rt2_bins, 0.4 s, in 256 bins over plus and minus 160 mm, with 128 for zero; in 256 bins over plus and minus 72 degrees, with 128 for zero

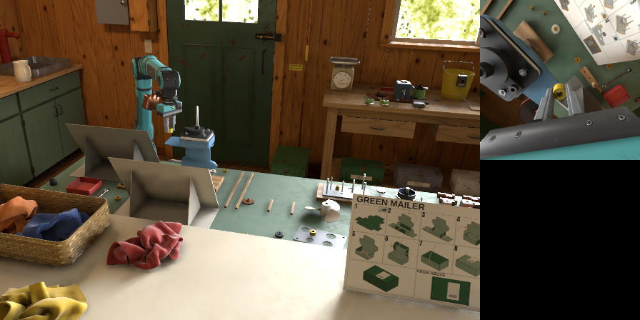R 638 417 297, -1 -4 -100, 89 -46 1, 23. Base. Camera 2327 1118 967, -89 -20 -41, -22 97 2

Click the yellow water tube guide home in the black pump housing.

0 97 160 155 130 127 136 221 128 128 128
